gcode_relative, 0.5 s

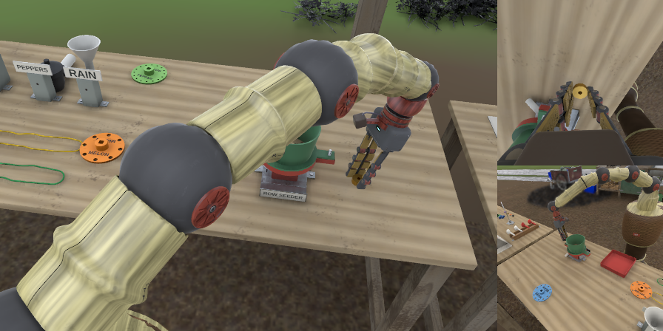R 606 -504 81, -5 20 -98, -98 -22 1, 29. Camera -123 -202 829, 71 -3 -71, 1 -100 5

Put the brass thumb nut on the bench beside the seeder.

G91 G1 X-9.3 Y-4.4 Z-47.0 A0.0 B-0.4 C-8.4 S0.0
